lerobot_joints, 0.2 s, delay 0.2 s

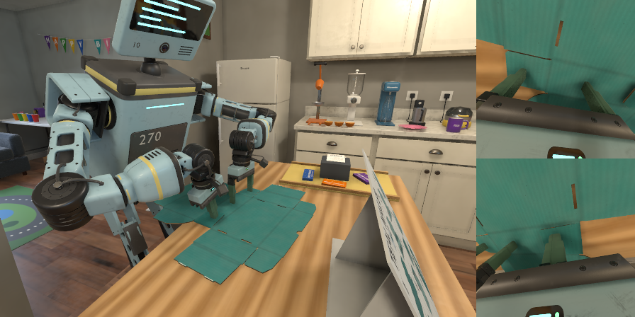R joints 78 34 -71 114 69 -85 74, 412 -76 873, 0 27 -96, -1 -96 -27, 0. L joints 94 33 -91 114 73 -87 82, 399 105 865, 0 0 -100, -1 -100 0, 110. Torso joints 449. Base. Camera 860 -606 1274, -53 79 -30, 83 55 -1
{"right_j1.pos": 77.8, "right_j2.pos": 34.3, "right_j3.pos": -70.7, "right_j4.pos": 114.2, "right_j5.pos": 68.8, "right_j6.pos": -84.8, "right_j7.pos": 73.9, "right_grip.pos": 0, "left_j1.pos": 94.5, "left_j2.pos": 32.6, "left_j3.pos": -91.1, "left_j4.pos": 114.5, "left_j5.pos": 73.0, "left_j6.pos": -86.6, "left_j7.pos": 82.1, "left_grip.pos": 100, "t1.pos": 449.3, "forward.pos": 0.0, "left.pos": 0.0, "turn_left.pos": 0.0}

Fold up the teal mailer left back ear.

{"right_j1.pos": 89.1, "right_j2.pos": 32.1, "right_j3.pos": -71.1, "right_j4.pos": 116.1, "right_j5.pos": 76.4, "right_j6.pos": -99.2, "right_j7.pos": 80.0, "right_grip.pos": 0, "left_j1.pos": 93.4, "left_j2.pos": 32.5, "left_j3.pos": -91.8, "left_j4.pos": 113.5, "left_j5.pos": 72.1, "left_j6.pos": -85.4, "left_j7.pos": 81.4, "left_grip.pos": 100, "t1.pos": 449.2, "forward.pos": 0.0, "left.pos": 0.0, "turn_left.pos": 0.0}
